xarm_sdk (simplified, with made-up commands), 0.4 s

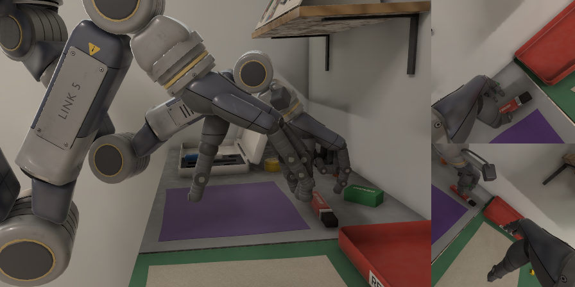R 449 -160 133, 0 0 -100, 100 0 0, 96, tips 15 -12 123, 21 106 124, 4 106 125, -13 107 122, -28 104 102. L 610 41 53, 0 0 -100, -100 7 0, 25, tips 15 -19 124, 15 -74 126, 6 -44 74, -10 -40 66, -21 -39 59. Base. Camera 396 -544 274, 5 97 -22, 100 -6 -5
right.set_servo_cartesian([448.6, -159.9, 132.6, -179.9, 0.1, 90.0])
right.set_gripper_position(850)
right.move_thumb(14.9, -12.0, 123.1)
right.move_index(21.1, 105.7, 124.2)
right.move_middle(3.9, 106.3, 125.3)
right.move_ring(-12.6, 106.7, 121.6)
right.move_little(-28.2, 104.4, 102.2)
left.set_servo_cartesian([609.9, 41.3, 52.7, -179.9, 0.2, -94.3])
left.set_gripper_position(218)
left.move_thumb(15.0, -19.2, 124.3)
left.move_index(15.3, -74.0, 125.5)
left.move_middle(6.4, -43.5, 73.7)
left.move_ring(-10.0, -39.9, 66.0)
left.move_little(-21.1, -38.9, 59.4)
base.move(0.0, 0.0, 0.0)

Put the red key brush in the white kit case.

right.set_servo_cartesian([448.6, -159.7, 132.6, -180.0, 0.1, 90.0])
left.set_servo_cartesian([609.4, 42.0, 23.0, -179.9, 0.2, -94.2])
left.set_gripper_position(151)
left.move_thumb(14.9, -24.2, 124.3)
left.move_index(15.3, -69.0, 125.5)
left.move_middle(6.4, -43.6, 73.8)
left.move_little(-21.6, -39.0, 58.9)
